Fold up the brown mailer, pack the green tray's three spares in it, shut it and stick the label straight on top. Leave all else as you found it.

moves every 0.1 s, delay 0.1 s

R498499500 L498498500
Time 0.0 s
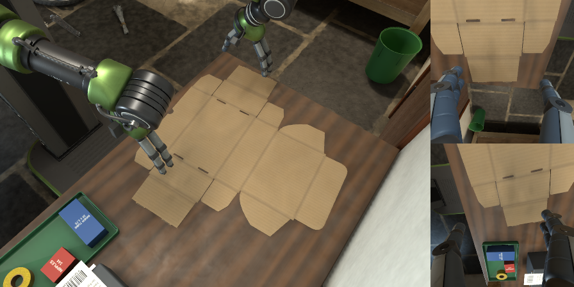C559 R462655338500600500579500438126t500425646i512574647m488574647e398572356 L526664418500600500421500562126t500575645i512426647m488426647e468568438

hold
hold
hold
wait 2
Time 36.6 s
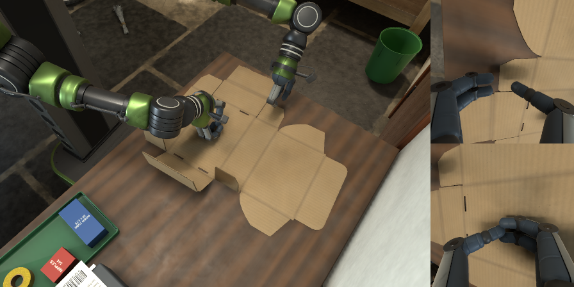C559 R507686374541590516459534416000t500495627i512504630m488501626e395625371 L550683394497598481447482417026t500522630i512479631m488479631e484608449

R498513503t500499501
Ri500499500
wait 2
Rt500499501m500507505 L501501499
hold
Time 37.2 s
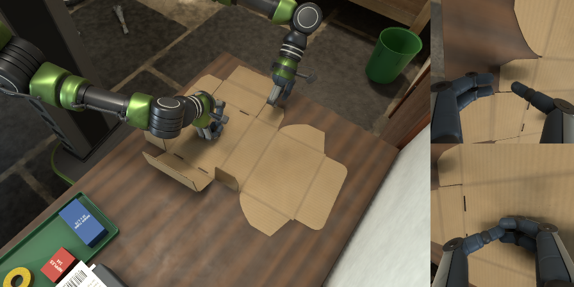C559 R507686374541590516459534415000t500495627i512504630m488501626e395625371 L550683394497598482447483417026t500522630i512479631m488479631e484608449

Rt500498501 L502501499
hold
Ri500499500
Rm500508505
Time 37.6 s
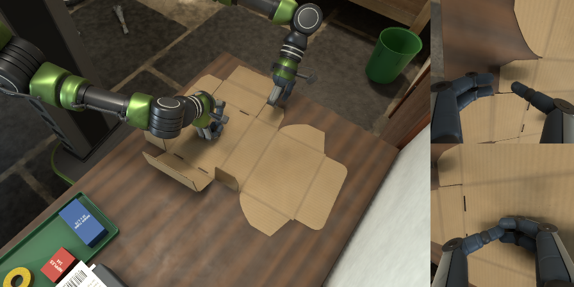C559 R507686374541590516459534415000t500494627i512504630m488501626e395625371 L550684393497598482447483417026t500522630i512479631m488479631e485608449

hold
Rm500508505
L499505499
L498513497
L496517493
L495514490
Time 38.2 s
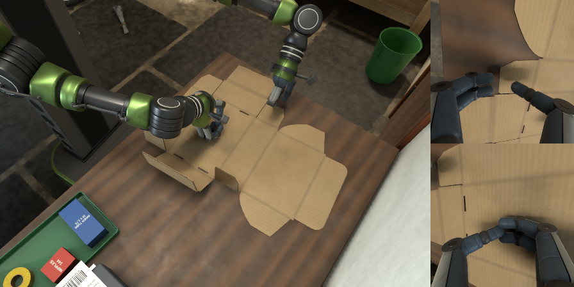C559 R507686374541590516459534415000t500494627i512503630m488501626e395625371 L550685393497598482447483417026t500522630i512479631m488479631e485607449

L494507489
L494499490
L494493493
Rm500508505 L496488495
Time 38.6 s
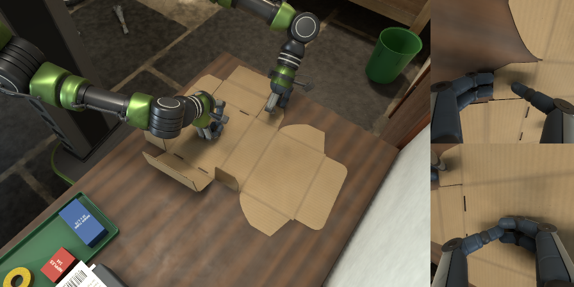C559 R507686374541590516459534415000t500494627i512503630m488501625e395625371 L548688390497598482447483417026t500522630i512479631m488479631e485606447

L496483495499500501500
L495479493498500501500i500503499m500503499
Rt500498501 L493476490497500502500i500504498m500504498
L491475487495500503500i500505498m500505498
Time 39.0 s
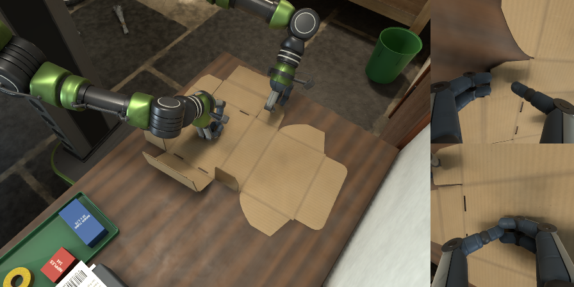C559 R507687374540590516459534415000t500494627i512503630m488502625e395625371 L548683389496598481447482417029t500522630i512476632m488476632e483608447

L490476484494501504500i500506498m500506498
L488478481494501504500i500506498m500507498
L486482478493501505500i500506498m500508498
L484486476492501505500
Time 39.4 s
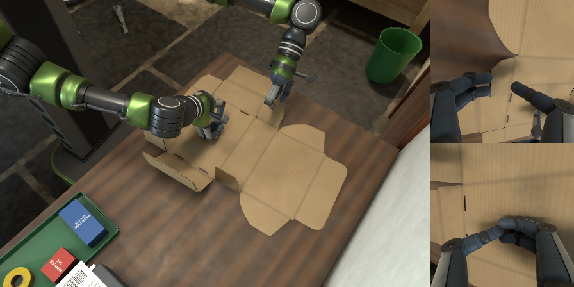C559 R507687374541590516459534415000t500493627i512503630m488502625e395625371 L545675386494597477447477418028t500522630i512478630m488477630e481610448

Rt500500501 L483493474490501507500i500503500m500505501
L481501472487501508500
L481510471486501509500i500499502m500500504
L481520471488500507500i500496503m500497505
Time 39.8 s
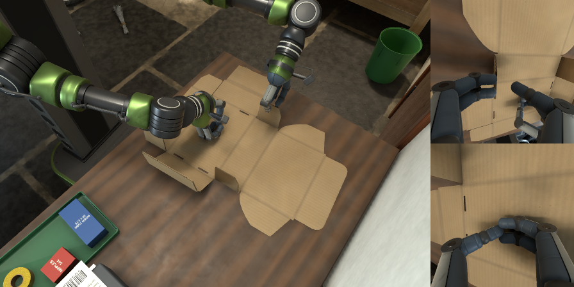C559 R507687374541590516459534415000t500493627i512503630m488501624e395625371 L541671378488594468448467422020t500522630i512485628m488485627e480610446

Rm500507506 L483529474492500505500i500494503m500493506
L486530477m500495503
L489532484m500495501
L492531489
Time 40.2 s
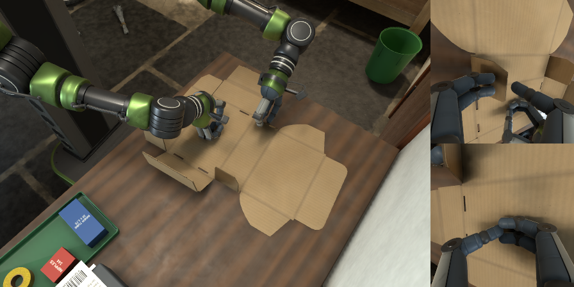C559 R507687374541590516459534415000t500493628i512503630m488501624e395625371 L535678369482589459450455426024t500522630i512480631m488481632e482608443

Rt500501500 L496525494i500499500m500497500
Lm500497500
hold
hold
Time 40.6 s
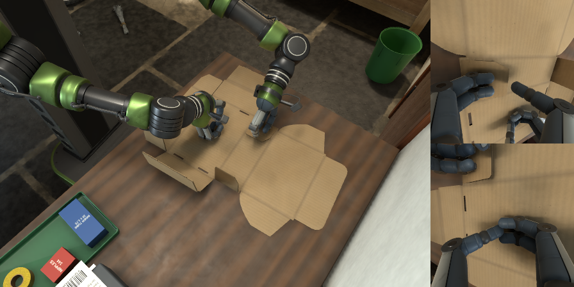C559 R507686374541590516459534415000t500493627i512503630m488502625e395625371 L534684367482589459450455426025t500522630i512480631m488481629e486603440

Lm500495503
Lm500494504
hold
L498503500i500498501m500493505
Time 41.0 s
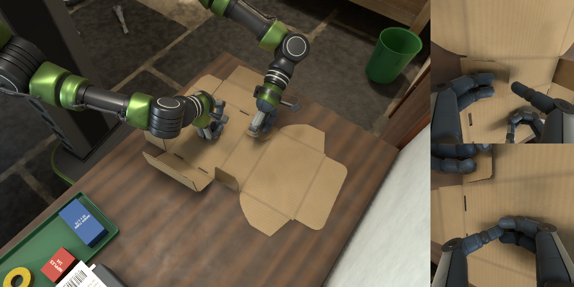C559 R507686374541590516459534415000t500493627i512503630m488502625e395625371 L534684367483590460450457425024t500522630i512480630m488482629e486603440

Rm500506506 L499496500
L500488502m500493505
L502482505
L504478509i500501500
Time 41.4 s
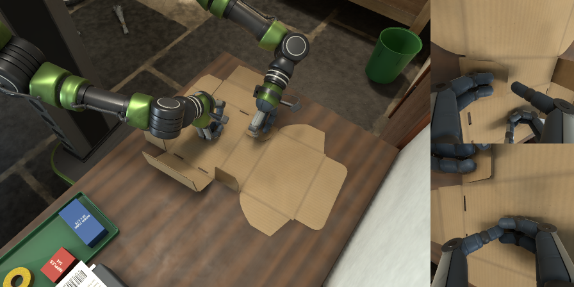C559 R507687374541590517459534415000t500493627i512503630m488501625e395625371 L533684366482590460450456425027t500522630i512479631m488478632e484605440

L506477512
L507479514m500499500
L509481515m500501499
L510483517m500503498
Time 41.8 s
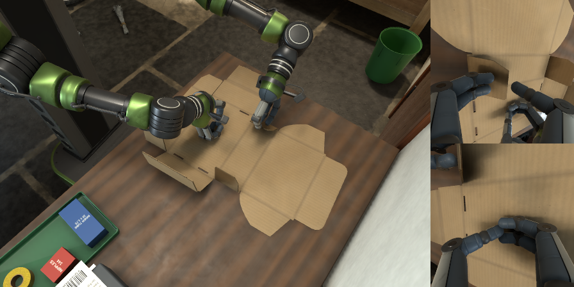C559 R507687374541590516459534415000t500493628i512503630m488501625e395626371 L535677369482589458450455426028t500522630i512479631m488475634e482608444

L512484520m500504497
L508486526503500499500
L502490535508500496500
L492496544512499493500
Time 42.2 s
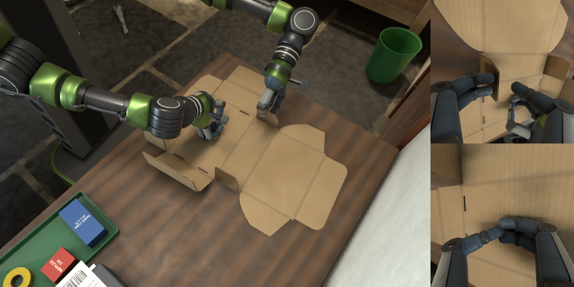C559 R507687374541590517459534415000t500493628i512503630m488501625e395625371 L538672375482589458450455426026t500522630i512479631m488478631e481609447

L481502551514499492500
L471506553513499492500
L463510552510499494500
L457512550507500496500
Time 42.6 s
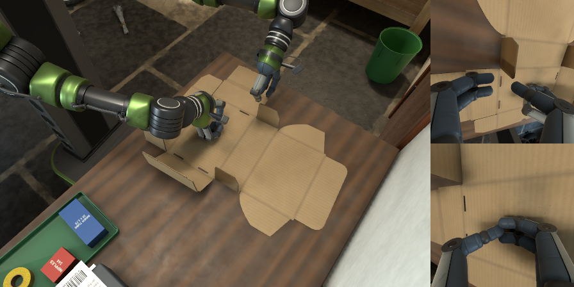C559 R507687374541590517459534415000t500493628i512503630m488501625e395625371 L534671390489595470448469421026t500522630i512479631m488479631e470618454

L453514548505500497500
L452514548505500498500
L451515547505500498500
L453514545504499498500
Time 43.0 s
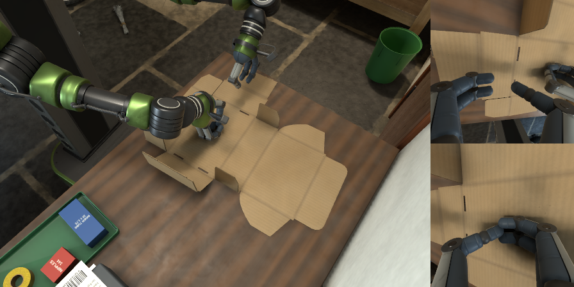C559 R507687374541590517459534415000t500493628i512503630m488501625e395625371 L521675405494597476447477419026t500522630i512479631m488479631e453625462

L456514543504500498500
L463515535
L474517525502500499500
L484516515
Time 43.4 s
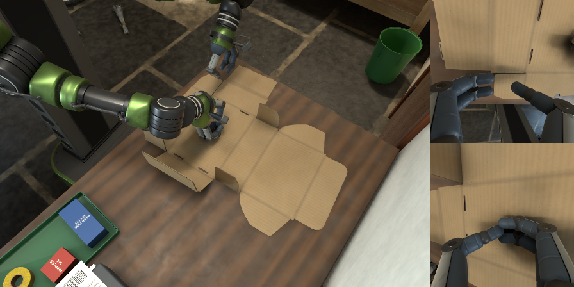C559 R507687374541590517459534415000t500493628i512503630m488501625e395625371 L507679419496598480447481417026t500522630i512479631m488479631e436629469

L493512508
hold
hold
hold
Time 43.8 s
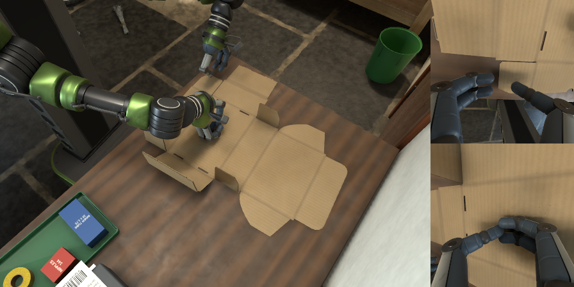C559 R507687374541590517459534415000t500493628i512503630m488501625e395625371 L503683423497598481447482417026t500522630i512479631m488479631e431629470

hold
L500509497
L499516495
L496517492501500501500
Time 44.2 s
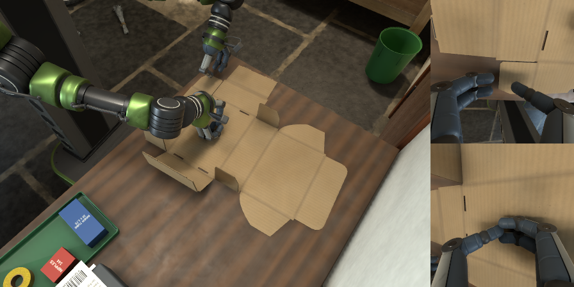C559 R507687374541590516459534415000t500493628i512503630m488501625e395625371 L503684422497598481447482417026t500522630i512479631m488479631e431629470

L495512490
L494503490
L495496491500500500500
L496490494
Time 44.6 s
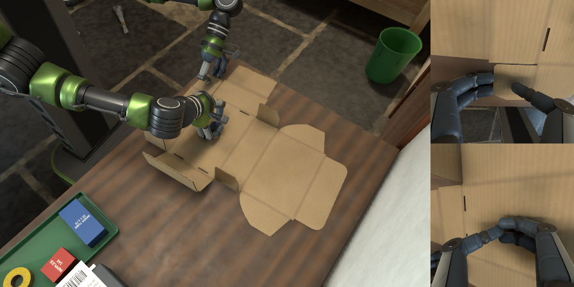C559 R507687374541590516459534415000t500493628i512503630m488501625e395625371 L501688420496598482447483417026t500522630i512479631m488479630e431629470

L497485495i500501499
L497481494498500501500i500503498m500503499
L495477492i500504498m500504499
L493476489496501502500i500505498m500505499
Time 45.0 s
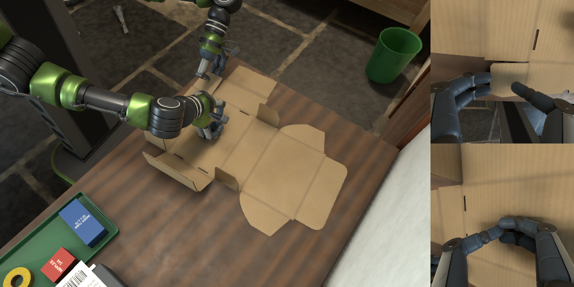C559 R507686374541590516459534415000t500493628i512503630m488501625e395625371 L500683418496598482447482417029t500522630i512476632m488475631e431629470

L492476486495501503500m500506499
Rt500501500 L490478483494501504500i500506497m500507498
L488480480493501505500i500507497m500508498
L486484477492501505500m500508499
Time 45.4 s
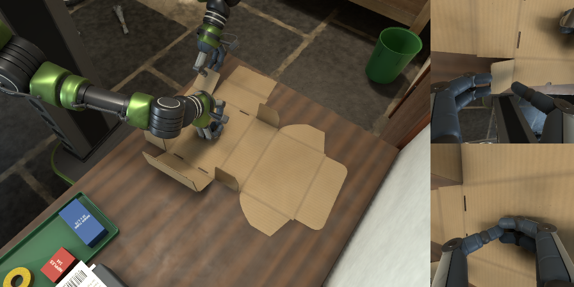C559 R507686374541590516459534415000t500494628i512503630m488502625e395625371 L498675415494597477447477418028t500522630i512478630m488477630e430629471

L484489475491501506500i500505499
L483497473488500508500i500502500
L482505471486501509500i500500501m500500503
L482515471487500508500i500498502m500497504
